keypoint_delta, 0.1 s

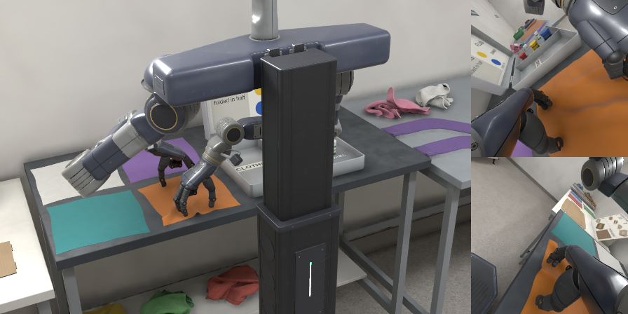R -139 909 1495, -1 100 0, -91 -1 -42, 66, tips 14 6 124, 24 87 126, 6 87 125, -10 40 66, -21 39 59. L -214 909 1662, 1 100 0, -90 1 -43, 65, tips 15 -7 124, 24 -87 125, 6 -87 125, -10 -40 66, -21 -39 60. Base. Camera 924, -2 45 89, 100 3 0

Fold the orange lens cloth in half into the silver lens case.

R500504501497500497505500501t501500500i500500500m500501501r500500500l500500500 L500503500496499498504499501t500500500i500500500m500500500r500500500l500500500 B500500500
